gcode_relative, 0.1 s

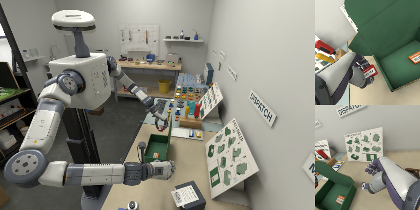R 542 -246 214, -1 79 -62, 100 1 0, 36, tips 15 21 124, 21 73 125, 4 72 125, -13 73 122, -27 75 109. L 462 162 112, 0 -11 -99, -100 -1 0, 32, tips 16 -24 124, 21 -71 125, 4 -70 125, -13 -68 122, -28 -68 110. Base. Camera 592 -765 812, -15 87 -47, 98 17 1

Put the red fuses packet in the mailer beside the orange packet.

T1 G91 G1 X0.0 Y0.0 Z0.0 A0.0 B0.0 C0.0 S36.7
T2 G91 G1 X-0.2 Y-22.9 Z-1.2 A0.0 B0.0 C0.0 S16.7
